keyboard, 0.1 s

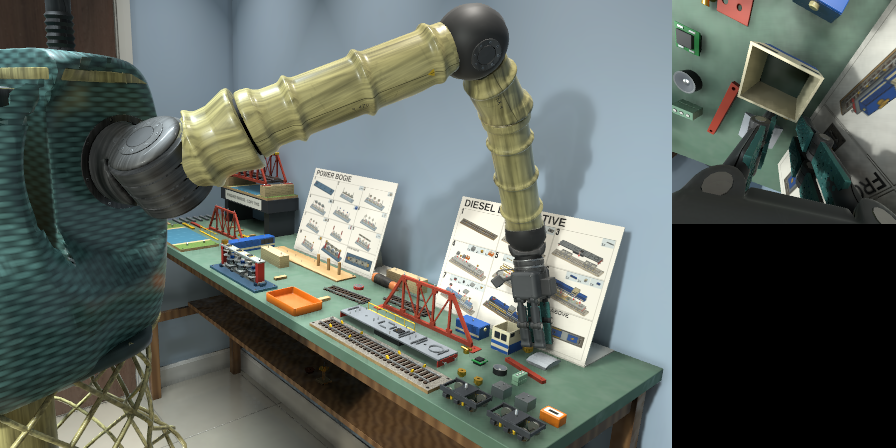R 450 489 1084, 14 97 -21, 70 6 72, 27. Base. Camera 529, 1 22 97, 100 -3 0

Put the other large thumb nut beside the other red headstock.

> f2
